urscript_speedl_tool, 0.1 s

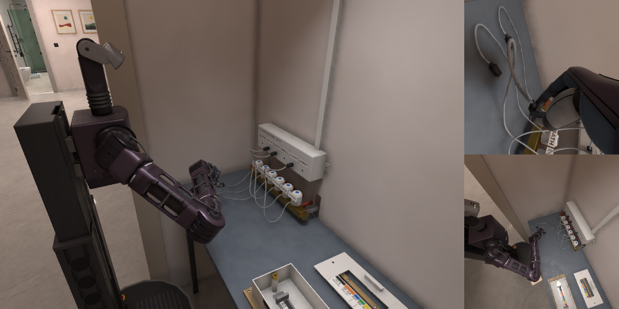R -64 615 971, 60 76 25, -38 0 92, 3, tips 13 28 104, 13 49 106, 5 38 53, -8 35 48, -18 34 44. Base. Camera 746, -1 44 90, 100 2 0

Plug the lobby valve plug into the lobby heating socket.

speedl(in_tool([-0.172, -0.148, -0.034, -0.03, -0.04, -0.15]), a=5)
rq_move(255)
set_thumb([0.000, 0.000, 0.000])
set_index([0.000, 0.000, 0.000])
set_middle([0.000, 0.000, 0.000])
set_ring([0.000, 0.000, 0.000])
set_little([0.000, 0.000, 0.000])
set_base([0.000, 0.000, 0.00])
